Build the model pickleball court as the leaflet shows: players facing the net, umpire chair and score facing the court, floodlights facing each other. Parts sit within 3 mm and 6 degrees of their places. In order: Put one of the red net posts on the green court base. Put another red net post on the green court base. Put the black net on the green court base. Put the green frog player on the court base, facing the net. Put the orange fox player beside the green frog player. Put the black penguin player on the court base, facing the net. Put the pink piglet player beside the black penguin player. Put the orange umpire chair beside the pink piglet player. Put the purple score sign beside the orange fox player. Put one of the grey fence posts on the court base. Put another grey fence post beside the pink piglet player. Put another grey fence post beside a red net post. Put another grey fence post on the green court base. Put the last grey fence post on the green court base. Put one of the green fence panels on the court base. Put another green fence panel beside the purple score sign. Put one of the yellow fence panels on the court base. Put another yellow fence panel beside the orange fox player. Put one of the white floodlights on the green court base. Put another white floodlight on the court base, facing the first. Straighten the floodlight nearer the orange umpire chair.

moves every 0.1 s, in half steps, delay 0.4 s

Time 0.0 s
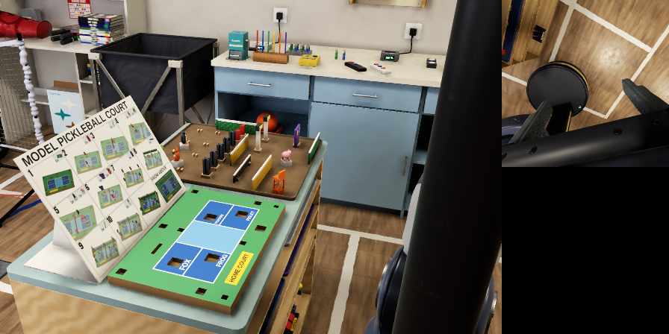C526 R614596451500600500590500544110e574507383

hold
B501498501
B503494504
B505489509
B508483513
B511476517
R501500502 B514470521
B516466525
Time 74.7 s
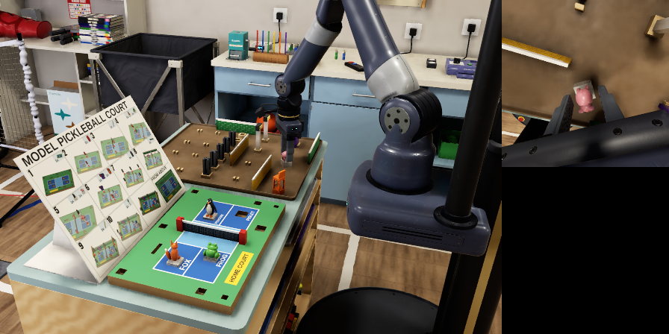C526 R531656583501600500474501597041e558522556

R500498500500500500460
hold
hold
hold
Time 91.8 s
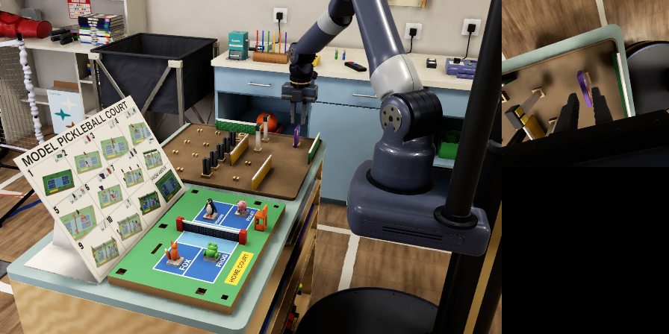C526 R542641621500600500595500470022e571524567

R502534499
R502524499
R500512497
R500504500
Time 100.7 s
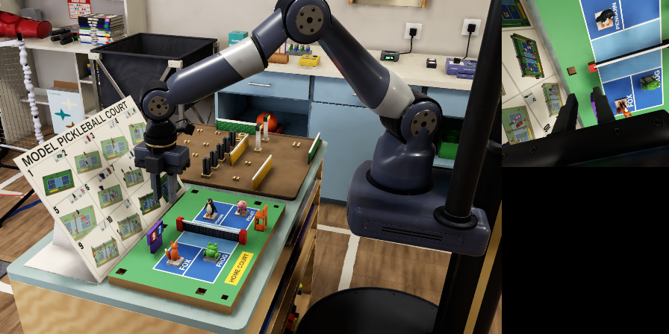C526 R457634483500600500595500469031e529535498

R527500610
R526500609
R526500606
R528500608
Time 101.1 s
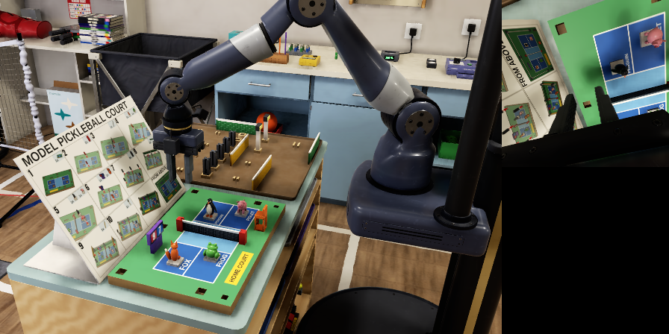C526 R462634506500600499595500469032e533529510

R528502608502498499500
R526500609
R526500606
R529500609
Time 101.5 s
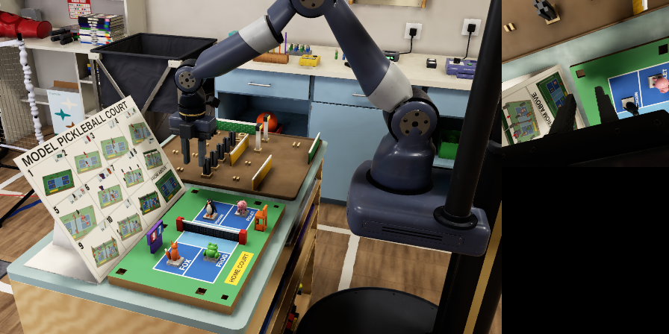C526 R468634530500600499595500469032e536526521

R529502609
R526500609
R525500607
R526500606
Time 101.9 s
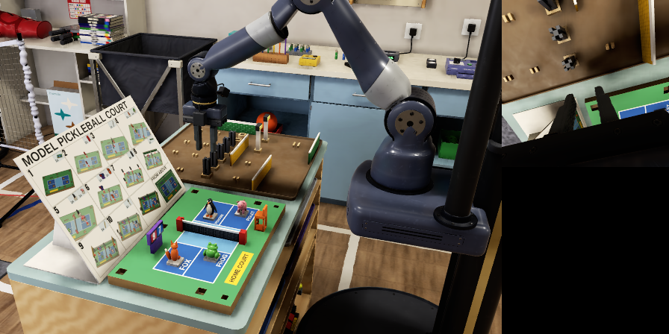C526 R472634550501600500595499470032e539526532

R528502605
R528504608
R525504607
R524510600500498500500
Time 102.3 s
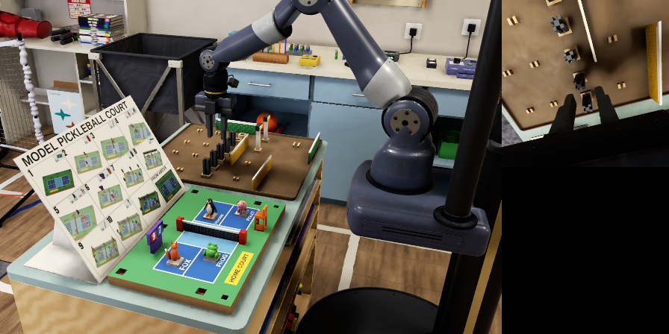C526 R478635574500600500595499470032e541528543

R524518593
R519526577
R511532547
R507526522
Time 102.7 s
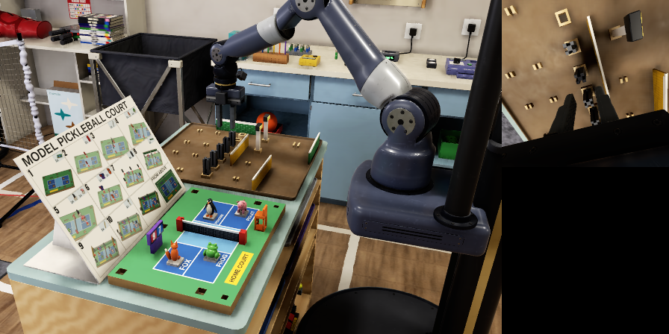C526 R484636600500600500595499470032e543533555

R503512508
hold
hold
hold
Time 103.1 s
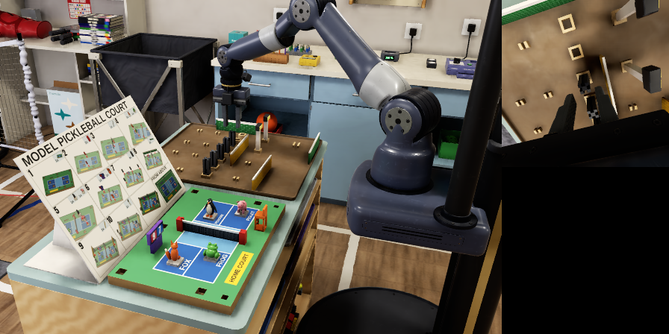C526 R487642614501600499596499471032e542541565

hold
hold
R500498497
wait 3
R502514499
